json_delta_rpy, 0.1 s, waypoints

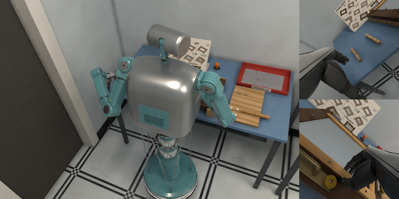R 344 -101 88, 1 4 -100, 100 0 0, 19, tips 15 28 124, 22 61 125, 4 62 125. L 151 490 196, 0 0 -100, -100 0 0, 96, tips 15 12 123, 21 -106 124, 4 -106 125. Base. Camera -910 -423 1401, 60 35 -72, 41 -91 -9

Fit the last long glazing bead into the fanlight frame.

{"right": {"position": {"x": -0.8, "y": -0.4, "z": -2.5}, "rotation": {"roll": 0.1, "pitch": 0.0, "yaw": 0.0}, "grip": 0.05, "thumb": {"thumb_x": 2.0, "thumb_y": 19.5, "thumb_z": -5.7}, "index": {"index_x": -0.9, "index_y": -13.0, "index_z": -4.6}, "middle": {"middle_x": 0.3, "middle_y": -5.8, "middle_z": -2.3}}, "left": {"position": {"x": 0.3, "y": 0.1, "z": 0.0}}, "base": {"forward": 0.3, "left": 0.4, "turn_left": 0.0}}
